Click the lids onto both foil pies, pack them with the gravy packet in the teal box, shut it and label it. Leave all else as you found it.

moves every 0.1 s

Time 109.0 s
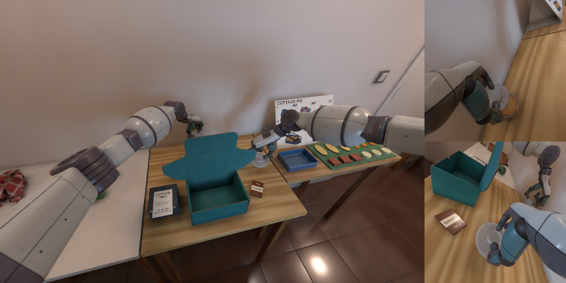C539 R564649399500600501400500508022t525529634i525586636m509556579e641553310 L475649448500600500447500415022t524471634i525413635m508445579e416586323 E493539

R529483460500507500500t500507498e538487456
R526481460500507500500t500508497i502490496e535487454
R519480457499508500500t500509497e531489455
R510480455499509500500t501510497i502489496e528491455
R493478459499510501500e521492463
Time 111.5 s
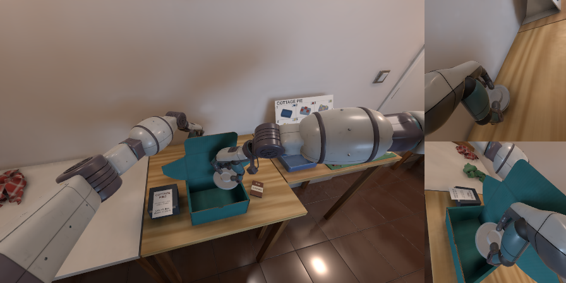C539 R515629354500600499418500557022t524528634i525586636m509555579e643542308 L476661445500600500447500415022t524471634i525413635m508445579e417591321 E493539

L500504500
L501505500
L500505500
L500505500
L500506500t500495498
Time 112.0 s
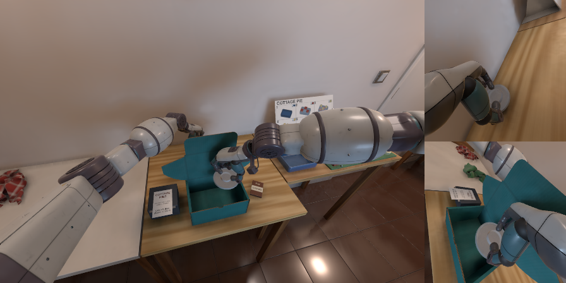C539 R515629354500600499418500557022t524528634i525586636m509555579e643542309 L475663446500600500447500415022t524472634i525413635m508445579e418592321 E493539

L500508499t500494498i501506498
L500510500t500493498i501508498
L500511500i501509498
L500512500t500491498i501510498
L500514500t501490497i502511497
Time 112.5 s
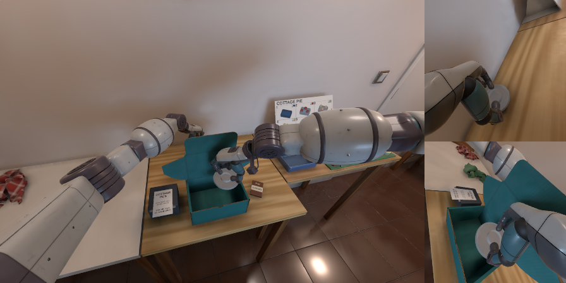C539 R515629354500600499418500557022t524528634i525586636m509555579e643542310 L476664446501600500447501415023t524471633i525413634m508445579e419593322 E493539

L500516500
L500518500t501490498
L500519500
R500502503 L500503502
L501502501
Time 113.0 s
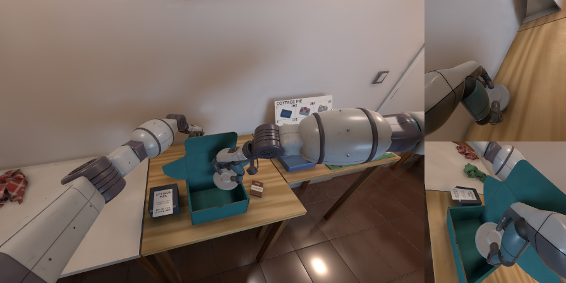C539 R515630354500600499418500557022t524528634i525586636m509555579e643543310 L475664447501600500447501415023t524471633i525413634m508445579e419593322 E493539

hold
R500496502
L500504500500500500500
hold
L501503499
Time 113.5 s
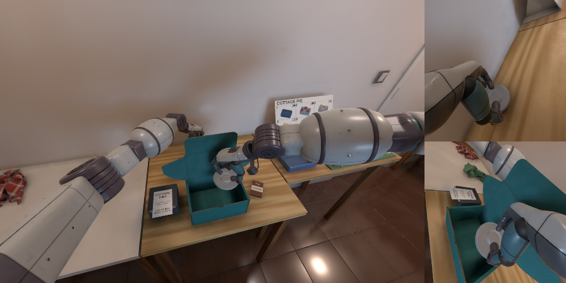C539 R515629354500600499418500557022t524528634i525586636m509555579e643543309 L476663446501600500447500415023t524472634i526414634m508445579e419593321 E493539

L501501499
L500499499
hold
Lt501492497i501507498
Lt500495498i500504499
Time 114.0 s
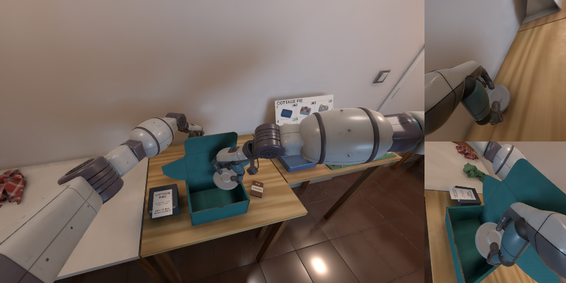C539 R515629354500600499418500557022t524528634i525586636m509555579e643542308 L476663445501600500447500415022t524472634i526414635m508445579e418593320 E493539

hold
hold
Li501505498
L500502499
hold
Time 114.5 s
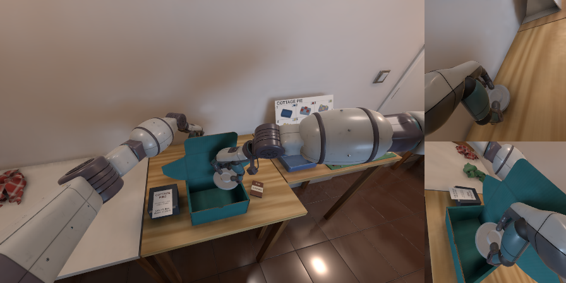C539 R515629354500600499418500557022t524528634i525586636m509555579e643543308 L476663445501600500447500415022t524471634i525413635m508445579e418593320 E493539

L500502499
hold
hold
R501506496
R501513493
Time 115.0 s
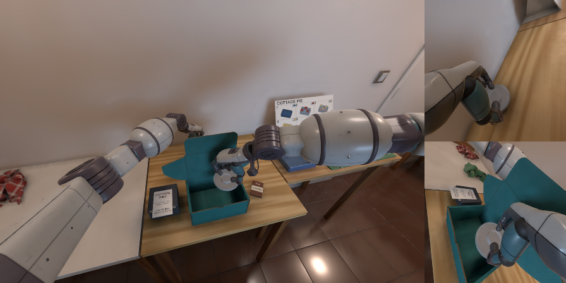C539 R516631353500600499418500557022t524528634i525586636m509555579e643543308 L476663445501600500447500415022t524471634i525413635m508445579e418593320 E493539

R501522493
R501529495i501493497 Li501506498
R501534497i501494497e496515503
R500535499i501493497 Lt500495498
R500534500t500507498i501492497 Lt500494498i501507498
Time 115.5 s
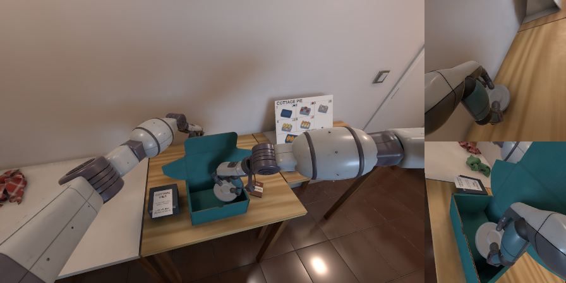C539 R516648351500600499418500557022t524528634i525586635m509555579e642551310 L476663446501600500447500415022t524471634i525413635m508445579e418593321 E493539

R500533499t500508497i501491496 Lt500496499i500505499
R500526499t500509497i502490496 Lt501495498i501506498
R500517500t500510497i502489496 Lt500494498i501507498
R500508500i502489495 Lt500492497i501508497
Li501509497
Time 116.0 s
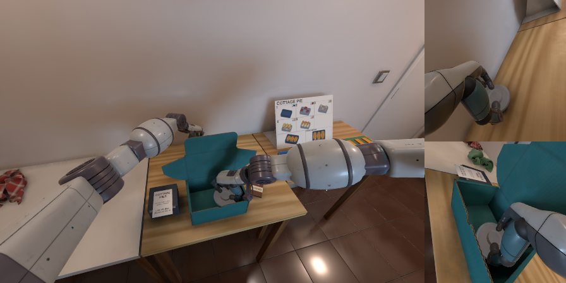C539 R516658351500600499418500557022t524528635i525585635m509555579e640558311 L476663446501600500447500415022t524472634i525413635m508445579e418593321 E493539

R500500500 Lt501490497i502510497
Rt500508497i501492497 Lt501491497i502509497
Rt500505498i501495498 Lt500495498i501505498m500499499
R500502500 Li501506498
R500504500 Lt500494498i501507498
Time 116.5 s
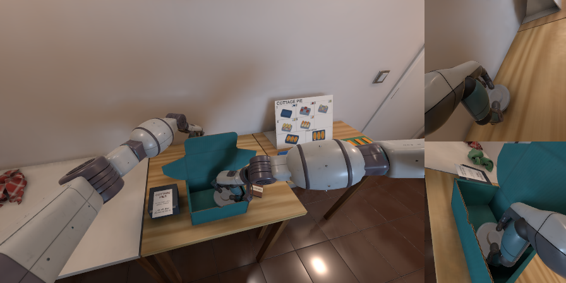C539 R516659351500600499418500557022t524528635i525585635m509555579e640559311 L476663446501600500447500415023t524471634i525413635m508444578e418593321 E493539

R500505500 Lt500493498i501508498
R500505500 Lt500492497i501509497
R500506500e498500503 Lt500490497i501510497m500500501
R500506500e498500503
R500506500i501494498e498502501 Lt501490497
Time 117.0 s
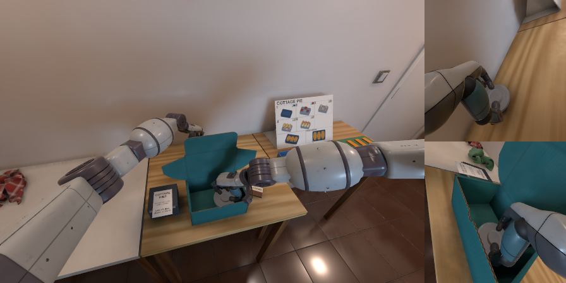C539 R516661351499600499418500557022t524528634i525586635m509555579e640559311 L476663445501600500447500415023t524471634i525413635m508444579e418593321 E493539

R500500500t501507498i501492498
hold
Ri501492497
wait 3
Rt501504498i501495498
Rt500501500i500499500
Rt500499500i500501500
hold
Rt500498500i500502500
Rt500498500
Rt500496500i499505500m500499503
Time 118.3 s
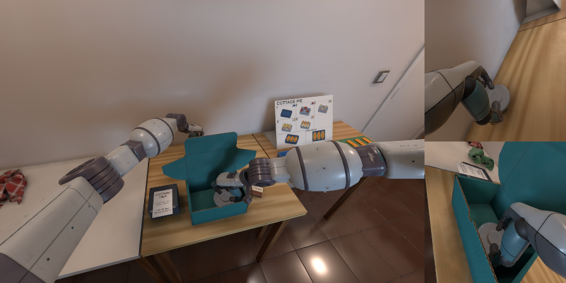C539 R516661351500600499418500557025t524526634i525587635m509555579e639559311 L476663446501600500447500415023t524472634i525414635m508444579e418593321 E493539

Ri499505500m500500507
Rt500498499m500500507
Rt500500499m500500508
Rm500500507
Rm500499506
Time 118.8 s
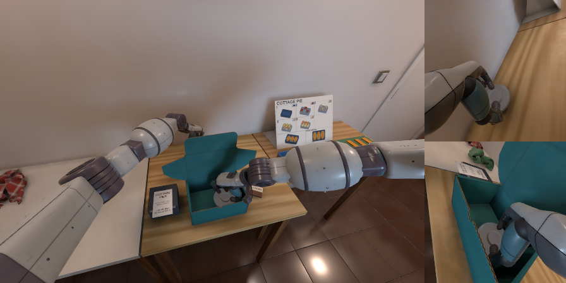C539 R516661351500600499418500557030t524524633i524592635m509555590e639559311 L476663446501600500447500415023t524472634i525414635m508444579e418593321 E493539

hold
Rm500500502
hold
R500497500 L500497500
R500488500 L499490499
R500476501 L497479495t500492498i501508497
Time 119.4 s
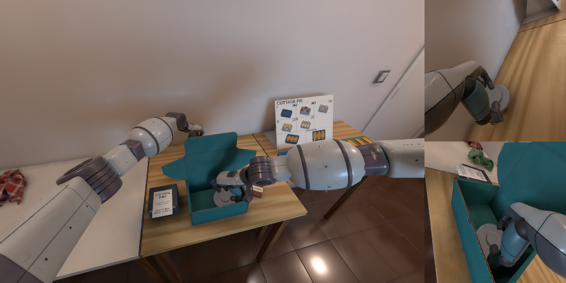C539 R516657351499600499418500557029t524524633i524592635m509555593e640558310 L475661445500600500447500415023t524471634i525414635m508444579e417592320 E493539

R500462500 L491470484t500496499i501505498m500500499
R502454497499502500500 L485469471t500495498
R509452494500506500500e515476486 L479474461499501500500t500494498i501507498
R518461490500511500500 L477479456t500493498i501508497
R527478487499515500500 L476481454499501499500t500492498m500500501e448498471
